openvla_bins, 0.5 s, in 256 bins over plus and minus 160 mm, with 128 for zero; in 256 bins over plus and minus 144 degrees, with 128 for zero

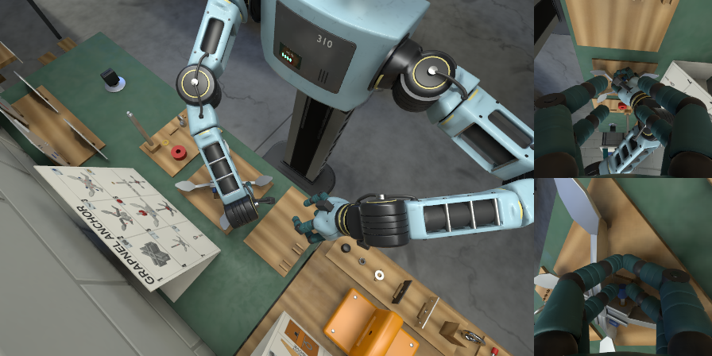R -77 52 859, -7 -13 99, 4 99 13, 0, tips 19 -5 130, 19 5 130, -19 10 131, -19 -12 131. L 95 90 621, -40 9 91, -58 74 -33, 30, tips 18 23 131, 19 -23 131, -19 -24 131, -19 23 131. Base. Camera 843, 3 -38 -92

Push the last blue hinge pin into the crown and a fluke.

121 128 128 128 128 128 0 128 132 125 128 122 123 128 122 123 128 134 123 128 128 128 128 128 128 68 128 128 128 128 128 128 128 128 128 128 128 128 128 128 128
